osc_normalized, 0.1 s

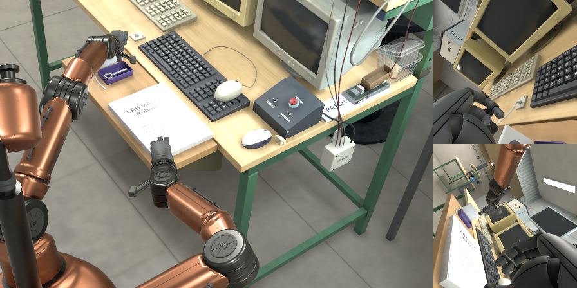R 443 203 126, 41 45 -79, 30 75 58, 24, tips 12 21 105, 18 58 105, 3 58 105, -10 58 102. L 609 673 101, 29 24 -93, -66 -65 -38, 21, tips 13 -16 90, 13 -63 91, 5 -37 62, -8 -34 56. Camera -230 -808 1399, 46 54 -71, 80 -59 8

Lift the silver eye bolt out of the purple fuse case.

[-0.007, 0.062, 0.003, 0.095, -0.033, 0.057, 0.41, 0.000, 0.000, 0.000, 0.000, 0.000, 0.000, 0.000, 0.000, 0.000, 0.000, 0.000, 0.000, 0.000, 0.000, 0.000, 0.000, 0.000, 0.000, 0.46, 0.000, 0.000, 0.000, 0.000, 0.000, 0.000, 0.000, 0.000, 0.000, 0.000, 0.000, 0.000]
